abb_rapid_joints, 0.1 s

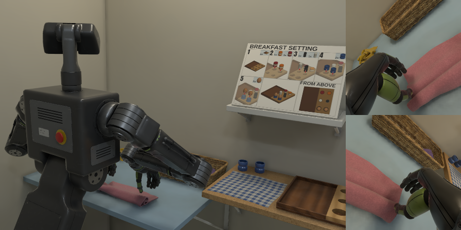R joints 46 28 -89 124 7 -95 91, 358 -40 69, 4 1 -100, 100 -1 4, 39, tips 15 20 124, 21 74 125, 4 74 126, -13 74 121, -28 77 109. L joints 10 49 -47 132 6 -77 61, 359 185 66, 4 0 -100, -100 2 -4, 39, tips 15 -20 124, 21 -74 125, 4 -74 126, -13 -74 122, -28 -76 109. Torso joints 474. Base. Camera -708 -872 707, 81 53 -23, 55 -83 2
T_ROB_R: MoveAbsJ [46.2,28.0,-89.4,123.5,7.0,-95.3,90.9], vmax, fine, tool0;
T_ROB_R: g_MoveTo 39.1;
T_ROB_R: Set_thumb [15.3,20.1,124.1];
T_ROB_R: Set_index [20.8,74.3,125.4];
T_ROB_R: Set_middle [3.9,74.1,125.5];
T_ROB_R: Set_ring [-12.6,74.2,121.3];
T_ROB_R: Set_little [-27.6,76.6,108.9];
T_ROB_L: MoveAbsJ [9.7,48.8,-46.8,132.2,5.7,-76.7,60.7], vmax, fine, tool0;
T_ROB_L: g_MoveTo 39.3;
T_ROB_L: Set_thumb [14.9,-19.8,124.2];
T_ROB_L: Set_index [20.9,-74.0,125.3];
T_ROB_L: Set_middle [4.0,-74.2,125.7];
T_ROB_L: Set_ring [-12.6,-73.9,121.7];
T_ROB_L: Set_little [-28.0,-75.9,109.3];
Set_torso [473.7];
Set_base [0.0,0.0,0.0];

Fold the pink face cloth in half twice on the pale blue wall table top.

T_ROB_R: MoveAbsJ [47.1,28.2,-86.2,116.6,12.5,-89.3,88.0], vmax, fine, tool0;
T_ROB_R: g_MoveTo 39.5;
T_ROB_R: Set_thumb [15.2,20.2,124.1];
T_ROB_R: Set_index [20.9,75.1,124.9];
T_ROB_R: Set_middle [4.1,74.6,124.8];
T_ROB_R: Set_ring [-12.5,74.9,121.4];
T_ROB_R: Set_little [-27.5,76.7,108.9];
T_ROB_L: MoveAbsJ [15.2,45.6,-46.3,123.8,12.6,-75.3,55.7], vmax, fine, tool0;
T_ROB_L: g_MoveTo 39.7;
T_ROB_L: Set_thumb [14.8,-19.9,124.1];
T_ROB_L: Set_index [21.2,-74.2,125.4];
T_ROB_L: Set_ring [-12.5,-74.0,121.6];
T_ROB_L: Set_little [-28.0,-76.0,109.3];
